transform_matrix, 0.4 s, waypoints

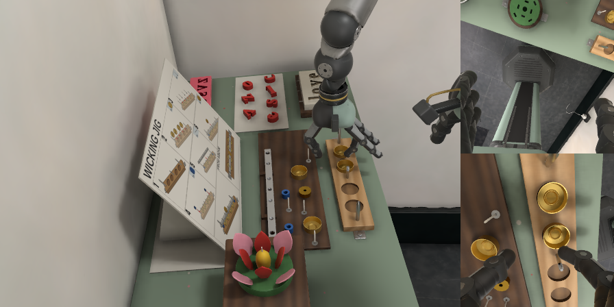R 363 -453 69, -1 1 -100, -95 31 2, 48, tips 0 -34 145, 23 97 134, 0 31 146, -23 97 134. L 330 -66 335, 0 0 -100, 0 -100 0, 126, tips 0 76 145, 23 -74 147, 0 -74 147, -23 -74 147. Base. Camera 698 357 800, -9 -77 -63, -97 22 -12
right matrix: -0.306 -0.952 -0.014 0.363 -0.952 0.306 0.008 -0.453 -0.003 0.016 -1.000 0.069; gripper: 0.048; thumb: 0.000 -0.034 0.145; index: 0.023 0.097 0.134; middle: 0.000 0.031 0.146; ring: -0.023 0.097 0.134
left matrix: 1.000 0.001 -0.002 0.330 0.001 -1.000 0.001 -0.066 -0.002 -0.001 -1.000 0.335; gripper: 0.126; thumb: 0.000 0.076 0.145; index: 0.023 -0.074 0.147; middle: 0.000 -0.074 0.147; ring: -0.023 -0.074 0.147
base: 0.000 0.000 0.000

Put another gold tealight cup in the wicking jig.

right matrix: -0.675 -0.738 -0.016 0.418 -0.738 0.675 0.017 -0.464 -0.002 0.023 -1.000 0.070; gripper: 0.047; thumb: 0.000 -0.033 0.145; index: 0.023 0.103 0.130; ring: -0.023 0.103 0.130
left matrix: 1.000 0.000 -0.002 0.330 0.000 -1.000 0.002 -0.067 -0.002 -0.002 -1.000 0.335
